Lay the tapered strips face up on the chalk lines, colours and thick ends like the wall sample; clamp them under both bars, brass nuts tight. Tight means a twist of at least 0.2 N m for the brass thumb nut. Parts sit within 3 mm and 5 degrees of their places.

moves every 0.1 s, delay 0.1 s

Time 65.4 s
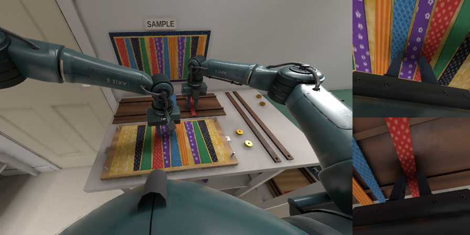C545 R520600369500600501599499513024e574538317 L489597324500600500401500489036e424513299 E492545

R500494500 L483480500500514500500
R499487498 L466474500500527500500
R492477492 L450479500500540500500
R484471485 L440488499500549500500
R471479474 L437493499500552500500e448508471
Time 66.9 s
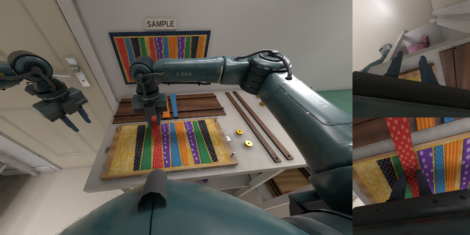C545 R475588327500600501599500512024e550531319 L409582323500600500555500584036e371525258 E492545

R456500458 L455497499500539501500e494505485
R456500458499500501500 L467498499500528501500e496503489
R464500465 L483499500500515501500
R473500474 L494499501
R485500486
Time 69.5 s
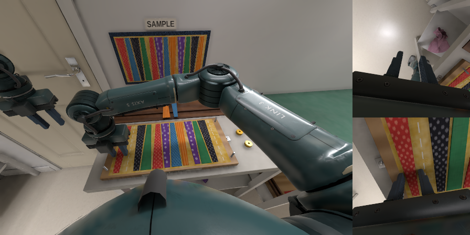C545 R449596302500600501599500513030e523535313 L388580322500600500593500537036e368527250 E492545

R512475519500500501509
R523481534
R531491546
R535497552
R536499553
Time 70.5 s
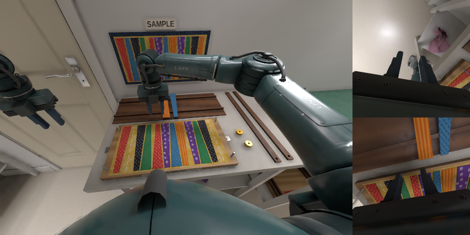C545 R480589348500600501599500512039e549532319 L388580322500600500593500537036e368527250 E492545

R519500528
R510500515
hold
hold
hold
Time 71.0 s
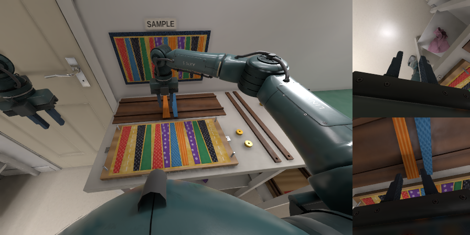C545 R487589358500600501599500512039e552533320 L388580322500600500593500537036e368527250 E492545

hold
R499509506
R498519512
R497526516
R498525517
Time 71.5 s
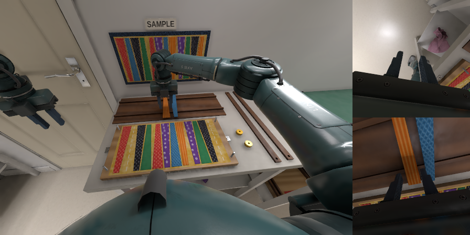C545 R486594362500600501599499512039e550535319 L388580322500600500593500537036e368527250 E492545

R499517511
R499507505500501500489 L501500500
L507500502500501500500
R500500500 L516501505
R500500500500500501496 L534502510500502500500
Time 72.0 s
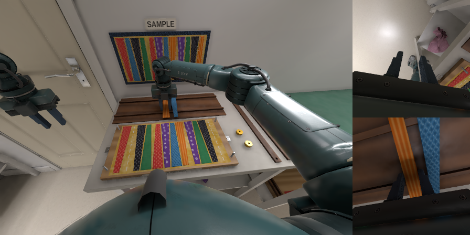C545 R486600366501600501599499511030e545539319 L390581323500600500593500536036e368527251 E492545

R500499500 L551503514500504500494
R500494500 L561504517500504500500
R502487499 L563504517500504500500e522490539
R508478493 L563504517500504500500e526491540
R516472484 L563503517501504499500e530493540
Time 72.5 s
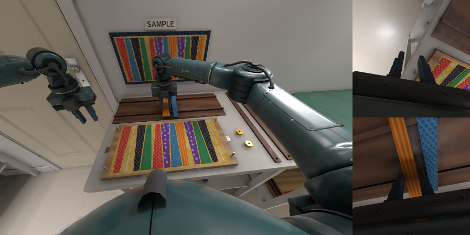C545 R487595364500600501599500511030e549536319 L422583332499600500596501529030e379523271 E492545

R527479472 L562504517500504499500e533497539
R537490462 L561504517500505499500e536498537
R544497456 L562504517501505500500e541498536
R546499454499499500500 L561504517501504500500e544500533
R546500453 L562504517500504499500e548503531
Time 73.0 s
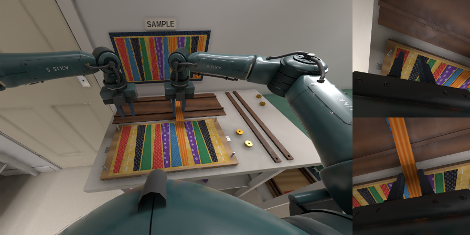C545 R504589347499600502599501511030e571532318 L453584340499600501598500522030e396522288 E492545

R546500453 L563504517500504499500e552504528
R546500454 L563504516501505500500e556504524
R546501454 L561504516501505500500
R543501456e543499468 L556503516501504500500
R539500460 L549503514500503500500
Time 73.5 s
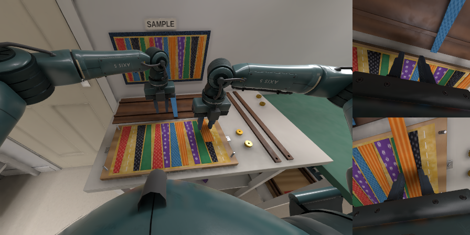C545 R529588322499600502599501512030e600532305 L487587349500600500599500514030e425524302 E492545

R527500472 L533502510
R514501486 L515501505501501500500
R505501495499500499500
hold
hold
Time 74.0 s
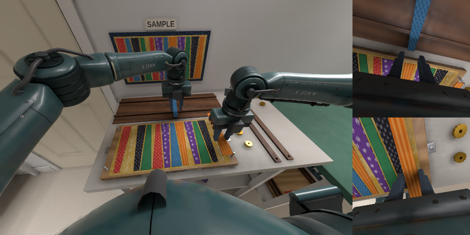C545 R539588311500600501599500512030e613533293 L499588352500600501599500511030e442527304 E492545

L500500501
hold
L500500500
L500501500
L499508504
L499517508
L499524511
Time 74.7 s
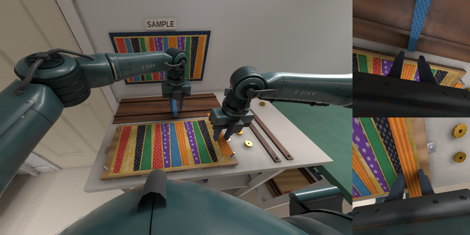C545 R539588311500600501599500512030e613533294 L499589353500600501599500511030e442528304 E492545

L499526512500501499500
L499518509
L499507504501500500488
hold
L500500500
